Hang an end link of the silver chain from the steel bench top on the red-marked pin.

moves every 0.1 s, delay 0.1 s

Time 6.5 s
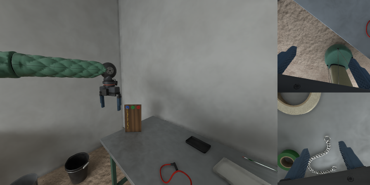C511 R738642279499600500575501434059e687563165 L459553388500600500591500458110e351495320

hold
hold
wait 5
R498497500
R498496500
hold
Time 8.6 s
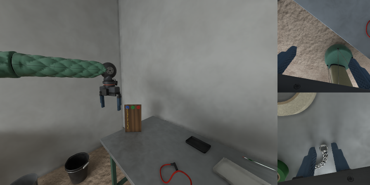C511 R739654277499600500579500438032e687564167 L459553388500600500591500458110e351495320

R499499500
hold
hold
R499499500500500500468
R499498500
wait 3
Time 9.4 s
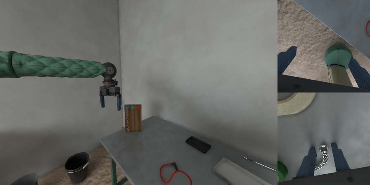C511 R739654277500600500579500438032e688564167 L459553388500600500591500458110e352495320

hold
hold
hold
hold
hold
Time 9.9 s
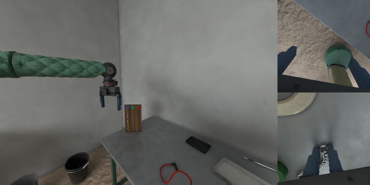C511 R739654277500600500579500438017e687564167 L459553388500600500591500458110e352495320

hold
R499490500
R498480500
R498466501501499499500
R497456500502498498500
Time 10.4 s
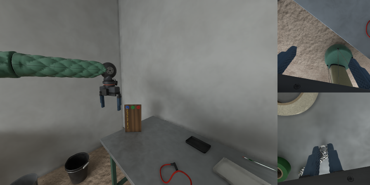C511 R739649278500600500579500438017e687564166 L459553388500600500591500458110e351495320

R497445501503498498500
R497442502503497497500
R496438504504497497500
R494439505504497497500
R490440508504497497500
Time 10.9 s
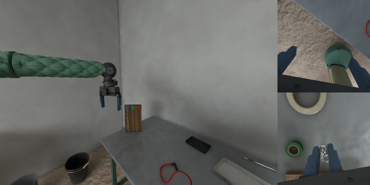C511 R737618279505600507582500442017e685565159 L459553388500600500591500458110e352495320

R487442510504496497500
R483444514504496497500
R478445517504497497500
R472449520504497497500
R469455522504497498500
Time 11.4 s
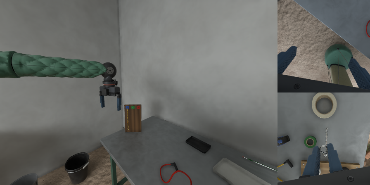C511 R728591287510598515585499447017e685562161 L459553388500600500591500458110e352495320

R470464523504497498500
R472472521504497498500
R479483515
R485489510502499500500e502491510
R492494505501499500500
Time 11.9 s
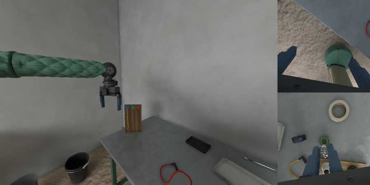C511 R717579296511597520587500451017e687558165 L459553388500600500591500458110e352495320

hold
R498498499
hold
hold
hold
